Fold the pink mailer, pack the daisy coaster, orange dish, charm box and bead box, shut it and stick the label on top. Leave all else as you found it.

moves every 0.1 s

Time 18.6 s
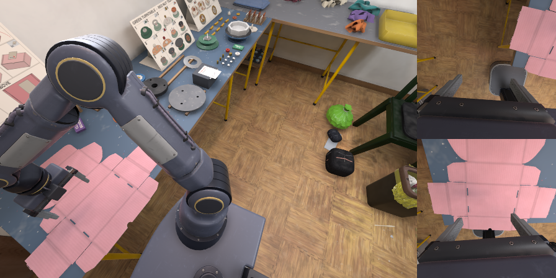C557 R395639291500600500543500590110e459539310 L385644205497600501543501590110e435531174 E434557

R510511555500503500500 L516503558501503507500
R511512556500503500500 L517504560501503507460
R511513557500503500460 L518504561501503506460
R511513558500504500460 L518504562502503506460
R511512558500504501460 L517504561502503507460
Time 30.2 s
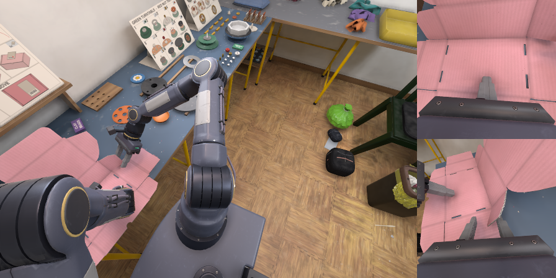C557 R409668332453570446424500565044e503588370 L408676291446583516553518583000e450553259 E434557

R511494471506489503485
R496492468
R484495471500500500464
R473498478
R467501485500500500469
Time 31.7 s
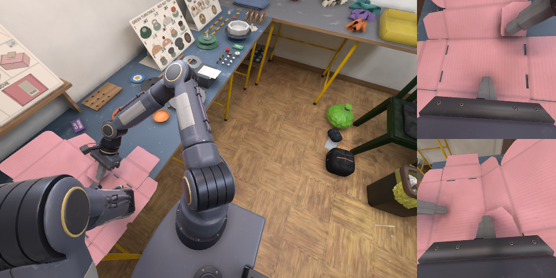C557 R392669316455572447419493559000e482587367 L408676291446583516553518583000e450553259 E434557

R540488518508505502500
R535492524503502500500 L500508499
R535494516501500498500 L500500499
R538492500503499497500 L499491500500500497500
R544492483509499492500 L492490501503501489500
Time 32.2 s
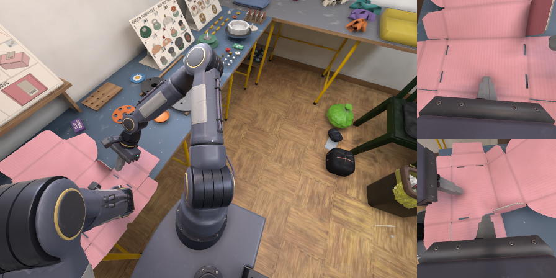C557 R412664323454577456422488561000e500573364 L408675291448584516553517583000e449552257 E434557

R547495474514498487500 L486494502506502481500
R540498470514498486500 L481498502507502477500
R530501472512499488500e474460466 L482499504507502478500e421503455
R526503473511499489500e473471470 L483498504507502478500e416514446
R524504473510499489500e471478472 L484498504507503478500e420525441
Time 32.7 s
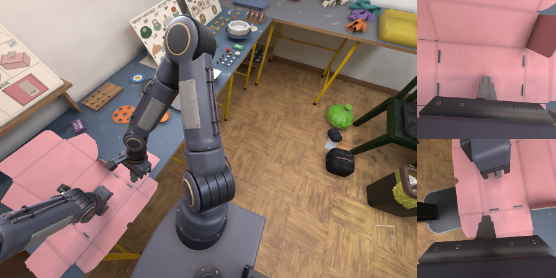C557 R430664310472592474418492557000e491549347 L400674293481595526557489582000e415551238 E434557

R523504470511499489500e468482472 L482497503507503478500e427536438
R522504469511499489500e467490476 L482497503507503478500e439543443
R521510464512499487500e452500478 L482497502507503478500e451546450
R517518459514499485500e431511472 L484497502507503478500e463547460
R509523460513499488500e426516463 L489502502506502484500e475540474
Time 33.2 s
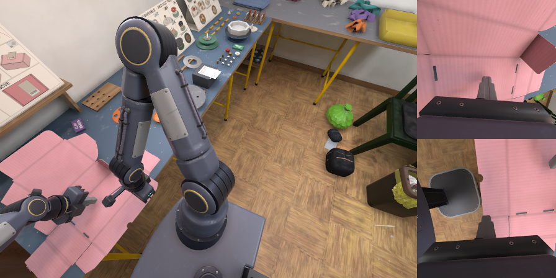C557 R441669293494600493416499554000e469546333 L391672295519591537550459576000e386571212 E434557

R501523467508499494500e441517465 L495510501
R498515480502500498500e467512480 L502514500
L502514500
R500501498 L501512499
L500511499500500500500
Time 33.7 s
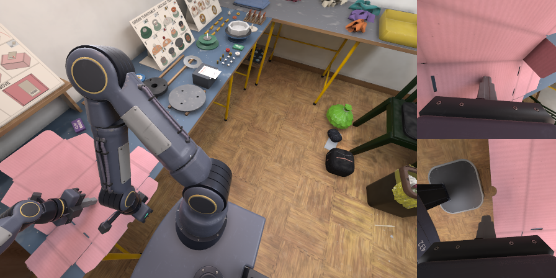C557 R441675284500600500416500554000e452550324 L390677296525588540548453574000e382579210 E434557

L500512499
hold
hold
hold
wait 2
R501499501
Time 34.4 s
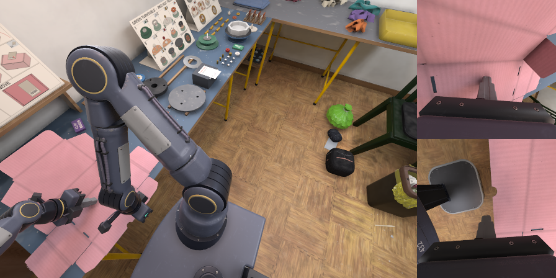C557 R440676284500600500416500554000e452551324 L389677296526588540547452574000e382580210 E434557

hold
hold
hold
R499505501
R498510502500499500500
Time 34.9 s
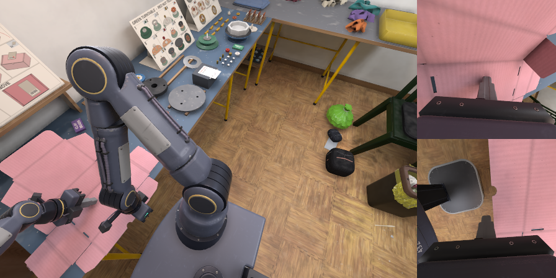C557 R440677285500600500416500554000e451551324 L389677296526588540547452574000e381580210 E434557

R498510502
R498506502
R496502503
R493499505
R495497504
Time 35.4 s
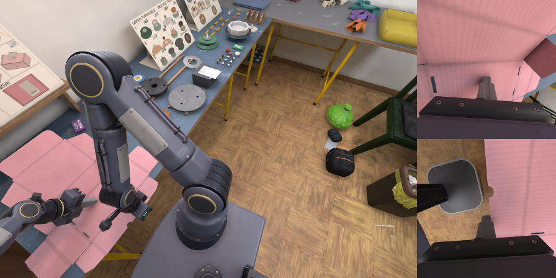C557 R438679286501600500415501553000e449553325 L389677296525588541547452574000e382580210 E434557

R496494502
R497490501
R496486501
R495482502
R493479503
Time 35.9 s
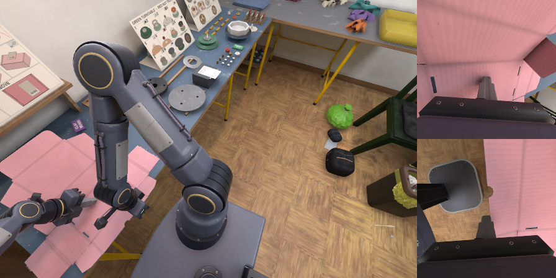C557 R437673287501600500415501553000e454550327 L389677296525588541547452574000e382580210 E434557

R489477506498500502500
R486476508496500504500
R481477511493500506500
R478480513491500507500
R473484516489501508500
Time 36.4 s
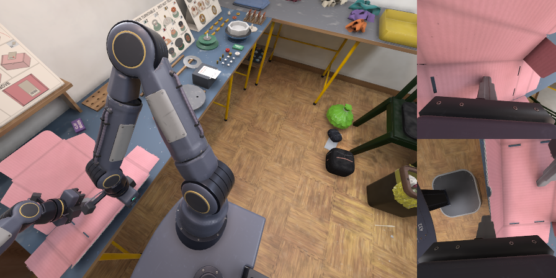C557 R430662292494599489415501553000e468546334 L389677296525588541547452574000e381580210 E434557

R470489518488501508500
R469496519488500509500
R471502518489500509500
R475508516490501508500
R479513514491501506500
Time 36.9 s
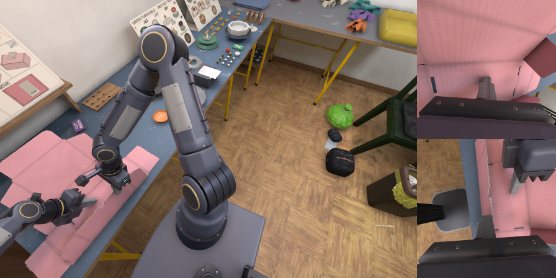C557 R416662300481593469415500553000e477555348 L389677296525588541547452574000e382580210 E434557

R485514510493500504500
R489513507496500503500
R495508503498500502500
hold
hold
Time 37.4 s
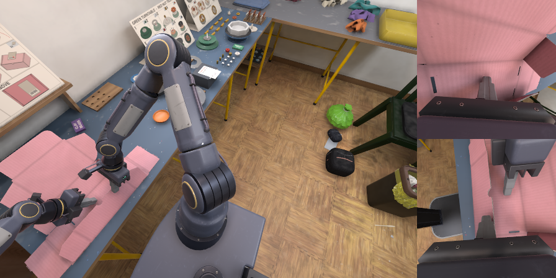C557 R412666303477590464415500553000e477563355 L389677296525588541547452574000e381580210 E434557

hold
hold
hold
hold
R508491495499500501500
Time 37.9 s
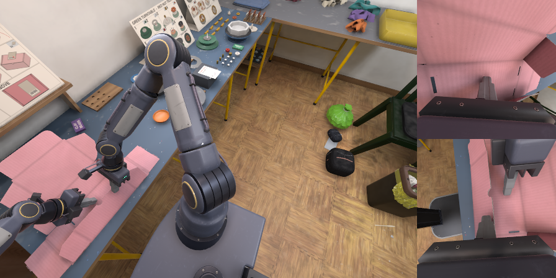C557 R412666303477590464415500553000e477563355 L389677296525588541547452574000e382580210 E434557

R517481490497500502500
R527479484495500503500
R533485482494500503500
R541494485494500504500
R547501493493500504500
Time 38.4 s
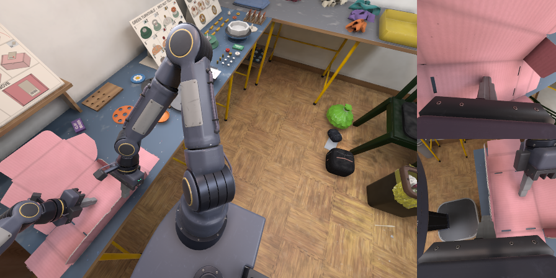C557 R428659296472585456415499553000e491557354 L389677296525588540547452574000e382580210 E434557

R544511508493500504500
R538520522493500504500
R525528530494500504500e553549525
R515531534494500503500e546554521
R504526533496500502500
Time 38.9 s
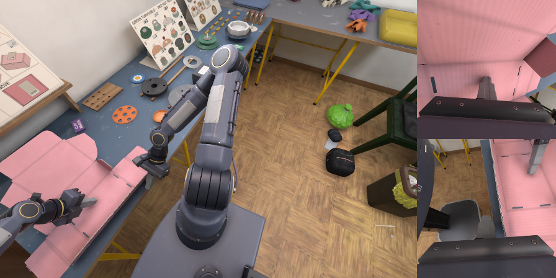C557 R442670306467578447415500553000e517575364 L389677296525588540548452574000e381580209 E434557

R494516531497500502500
R479504526
R469495521
R461492514
R461492506
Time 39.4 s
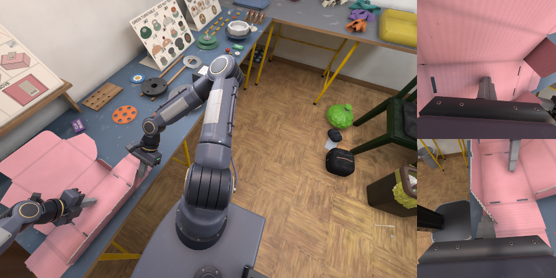C557 R429671319466576445415500553000e515585368 L389677296525588540548452574000e381580209 E434557

R465492493
R470491483
R478492473
R487494468
R496498467
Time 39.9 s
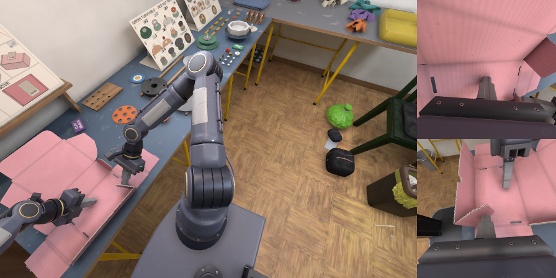C557 R418668308465576445415500553000e499582368 L389677296525588540548452574000e382580209 E434557

R502501469500500500500
R507505473
R510507477
R507506486
hold
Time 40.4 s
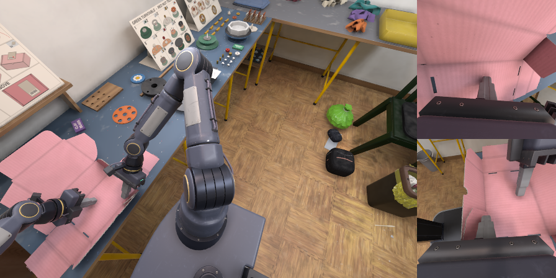C557 R420670298465576445415500553000e491578366 L389677296525588540548452574000e382580210 E434557

hold
R501500499
R500499502
R495495515
R492491531501500499530
R497493541
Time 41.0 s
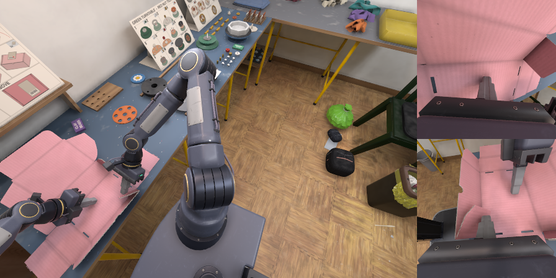C557 R419669302466576445415500553000e495580367 L389677296525588540548452574000e382580210 E434557

R505494544501500499540
R509479543506500496540e525484494
R504461541513500492540
R489457532516498487540
R473465523516496482540
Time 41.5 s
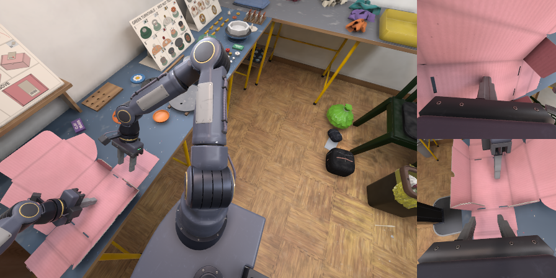C557 R419656325475587457415502552056e501568362 L389677296525588540548452574000e381580210 E434557

R458479516516496479540
R451491510516496478539
R458507500515497481500
R471518492514499484500
R488521489512500489500e457513485
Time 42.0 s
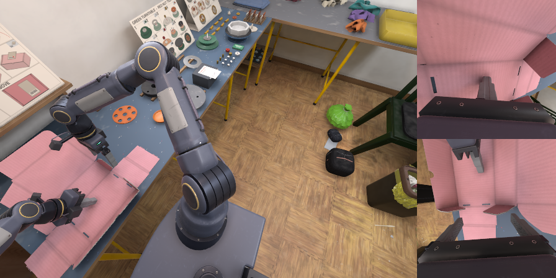C557 R400654329509598480416518550110e467568353 L389677296525588540547452574000e382580209 E434557

R500516489511500492500
R514507488
R522500484
R528501483500500500500
R528504483500500500500
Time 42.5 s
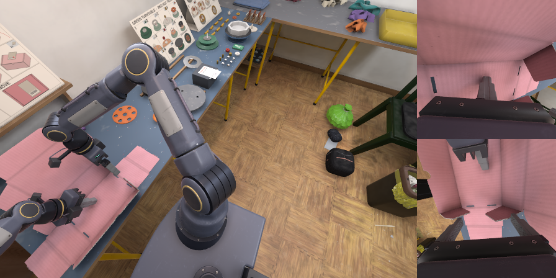C557 R405656322514599492417516553110e464565350 L389677296525588541548452574000e382580210 E434557

R524508486501500502500
R519510490502500505494
R512512495504500506500
R507512498504500506479
R503514498503499505500
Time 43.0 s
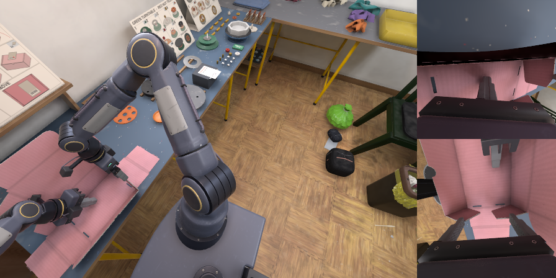C557 R412657318505600498416505553096e469558348 L389677296525588541548452574000e381580210 E434557

R502516498502499505480
R502517497502500504500
R503517496501500502484
R504518495501500501500
R503517496501500501488
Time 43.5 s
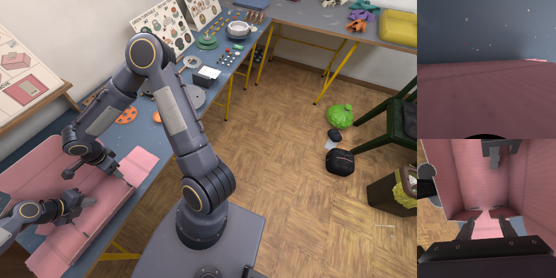C557 R411659318501600500415501553055e469558347 L389677296525588541548452574000e381580210 E434557

R504518496
R505516497
hold
R506516497
hold
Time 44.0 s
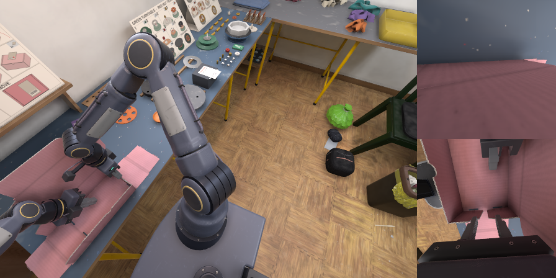C557 R410660318499600502415498553040e468558347 L389677297525588541548452574000e381580210 E434557

hold
R505516498500500501493e497508504
R504517499501500504500
R504517499502500505500
R504517499502500504500
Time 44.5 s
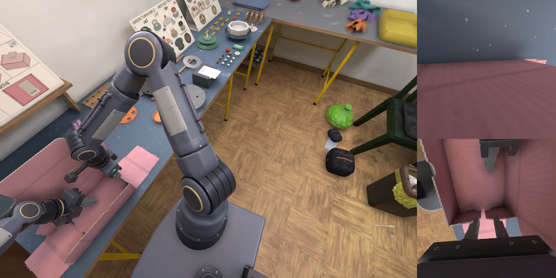C557 R409661318491599506416489553031e469557347 L389677297524588541548452574000e381580210 E434557

R506515498501500501500
hold
hold
hold
L501500486
L499489472500500499500
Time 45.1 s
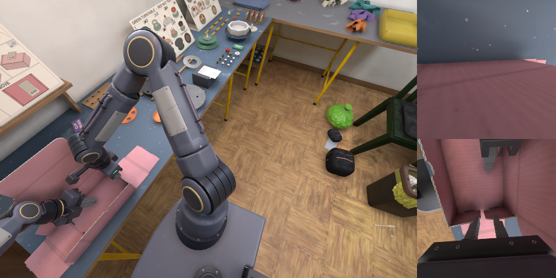C557 R409661318489599507416486553029e469556345 L389676296524588541548452574000e382579208 E434557

L492483455504498498500
L485476451511496498500
L479481449513495498500
L473486450514495498500e508519421
L466491454514495498500e510531427
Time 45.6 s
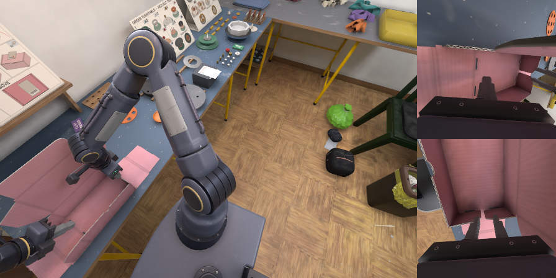C557 R410661318489599507416487553029e470556346 L381668272524579557542439568000e384579175 E434557

L459495458514495499500
L452500468510496499500
L448504480
L454507506
L464509528
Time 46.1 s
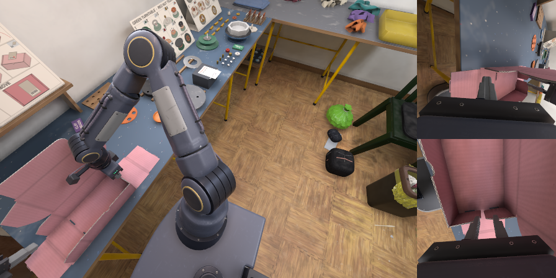C557 R410661318489599508416487553029e470556346 L357668259522569569537429560000e385594161 E434557

L488510537
L509507531
L525504513
L531500496e507491485
L536499490e509490481
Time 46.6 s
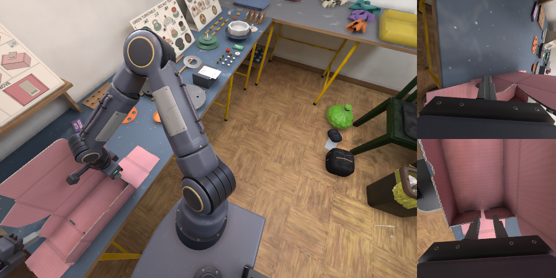C557 R410661318489599507416487553029e470556345 L360671269522570568537429561000e382595168 E434557

L538498496
L537499506
L534499515
L528499524
L519499529
